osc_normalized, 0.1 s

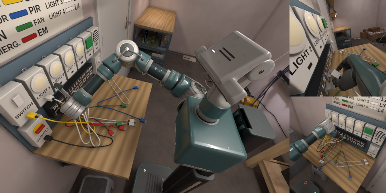R 645 -156 164, 69 -33 -64, -37 -93 8, 9, tips 15 30 124, 15 63 125, 7 44 63, -10 42 57, -21 41 51. Base. Camera 253 312 738, 3 -71 -71, -97 -19 15

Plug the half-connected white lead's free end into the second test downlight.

[-0.013, 0.017, 0.051, 0.019, 0.034, 0.079, 1.00, 0.000, 0.000, 0.000, 0.000, 0.000, 0.000, -0.006, 0.005, 0.002, 0.000, 0.000, 0.000, 0.000, 0.000, 0.000, 0.000, 0.000, 0.000]
